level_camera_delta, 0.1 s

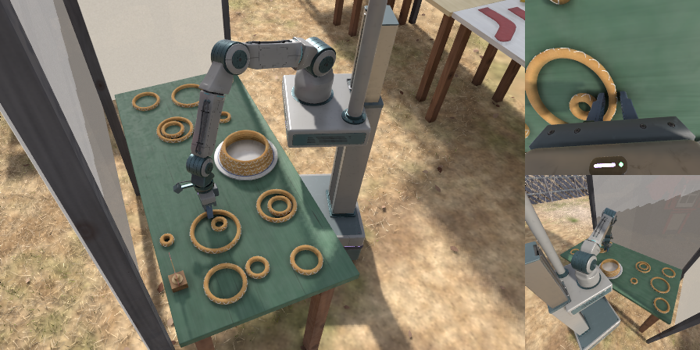R -199 1192 883, 4 99 -10, -37 11 92, 27. Base. Camera 1207, 0 75 66, 100 0 0

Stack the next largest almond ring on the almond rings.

R500501500499500500496
